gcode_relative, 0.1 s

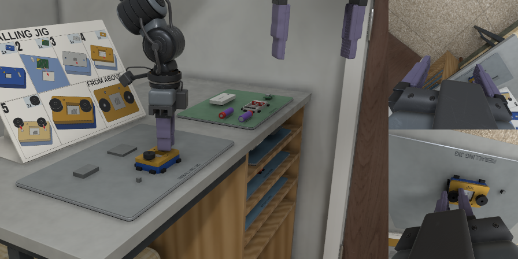R 277 -308 48, 0 0 -100, 94 35 0, 23. L 386 17 285, 0 -2 -100, 60 -80 1, 94. Camera 1027 178 382, -83 -46 -32, -49 87 0

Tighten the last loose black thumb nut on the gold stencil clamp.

T1 G91 G1 X-0.6 Y0.3 Z-0.1 A0.0 B0.0 C-11.5 S15.9
